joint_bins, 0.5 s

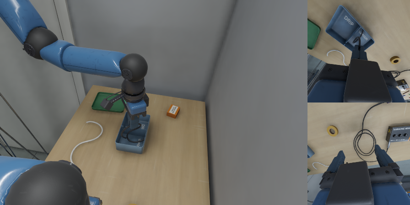R joints 6 28 83 0 -111 -6, 589 -265 181, 0 0 -100, 0 -100 0, 94. L joints -12 25 74 0 -99 48, 576 109 107, -1 0 -100, 59 -81 0, 5. Torso joints 845. Camera 699 -332 626, -10 73 -67, 98 19 7

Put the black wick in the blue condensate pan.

128 128 128 128 128 128 255 126 130 79 128 174 130 0 128
